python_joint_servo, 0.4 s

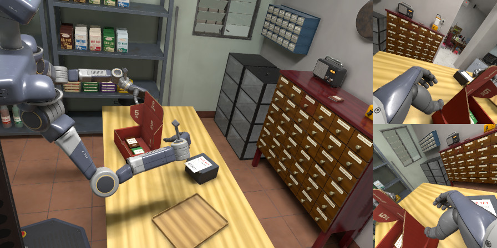R joints 42 47 -45 63 91 -66 2, 611 -160 997, -13 86 -50, 99 15 0, 61, tips 15 8 124, 21 85 126, 4 85 125, -13 85 122, -28 87 109. L joints 52 61 -76 63 120 -52 -3, 610 172 998, -11 -86 -50, -99 13 0, 45, tips 15 -17 124, 21 -76 125, 4 -77 125, -13 -77 122, -27 -79 109. Torso joints 622. Base. Camera 23 -1070 1727, 50 70 -51, 85 -50 15
right.servo_j([0.725, 0.823, -0.782, 1.093, 1.591, -1.160, 0.039])
right.gripper.move(0.061)
right.move_thumb(0.015, 0.008, 0.124)
right.move_index(0.021, 0.085, 0.126)
right.move_middle(0.004, 0.085, 0.125)
right.move_ring(-0.013, 0.085, 0.122)
right.move_little(-0.028, 0.087, 0.109)
left.servo_j([0.914, 1.057, -1.327, 1.095, 2.088, -0.908, -0.053])
left.gripper.move(0.045)
left.move_thumb(0.015, -0.017, 0.124)
left.move_index(0.021, -0.076, 0.125)
left.move_middle(0.004, -0.077, 0.125)
left.move_ring(-0.013, -0.077, 0.122)
left.move_little(-0.027, -0.079, 0.109)
torso.move(0.622)
base.move(0.000, 0.000, 0.000)

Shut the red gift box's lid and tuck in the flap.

right.servo_j([0.731, 0.813, -0.787, 1.111, 1.582, -1.156, 0.050])
right.gripper.move(0.060)
right.move_thumb(0.015, 0.011, 0.124)
right.move_index(0.021, 0.083, 0.126)
right.move_middle(0.004, 0.082, 0.125)
right.move_ring(-0.013, 0.083, 0.122)
right.move_little(-0.028, 0.085, 0.109)
left.servo_j([0.920, 1.054, -1.332, 1.107, 2.082, -0.903, -0.047])
